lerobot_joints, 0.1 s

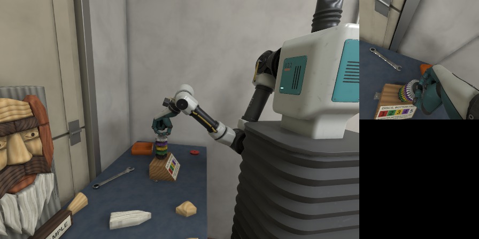R joints 13 -2 116 -25 -99 31, 442 -286 1018, 0 2 -100, 75 -67 -1, 5, tips 18 32 105, 18 60 107, 6 44 71, -10 40 63, -21 39 57. Torso joints 449. Base. Camera 494 480 1275, -17 -96 -23, -99 16 4
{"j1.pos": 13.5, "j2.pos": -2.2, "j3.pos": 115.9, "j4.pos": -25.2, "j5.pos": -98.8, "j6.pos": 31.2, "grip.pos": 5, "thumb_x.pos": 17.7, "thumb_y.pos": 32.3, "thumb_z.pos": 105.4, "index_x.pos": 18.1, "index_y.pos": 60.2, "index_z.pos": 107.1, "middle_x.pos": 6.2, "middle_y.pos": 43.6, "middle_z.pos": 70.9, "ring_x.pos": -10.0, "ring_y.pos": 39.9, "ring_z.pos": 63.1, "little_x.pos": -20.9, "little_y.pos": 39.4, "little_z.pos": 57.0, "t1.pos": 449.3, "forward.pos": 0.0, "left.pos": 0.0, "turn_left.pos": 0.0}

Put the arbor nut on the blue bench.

{"j1.pos": 9.7, "j2.pos": 9.8, "j3.pos": 122.5, "j4.pos": 0.5, "j5.pos": -96.3, "j6.pos": 16.1, "grip.pos": 0, "thumb_x.pos": 18.8, "thumb_y.pos": 39.2, "thumb_z.pos": 102.4, "index_x.pos": 20.1, "index_y.pos": 51.3, "index_z.pos": 103.2, "middle_x.pos": 6.2, "middle_y.pos": 43.6, "middle_z.pos": 68.5, "ring_x.pos": -10.1, "ring_y.pos": 39.9, "ring_z.pos": 60.7, "little_x.pos": -20.4, "little_y.pos": 39.3, "little_z.pos": 55.9, "t1.pos": 449.3, "forward.pos": 0.0, "left.pos": 0.2, "turn_left.pos": 0.0}
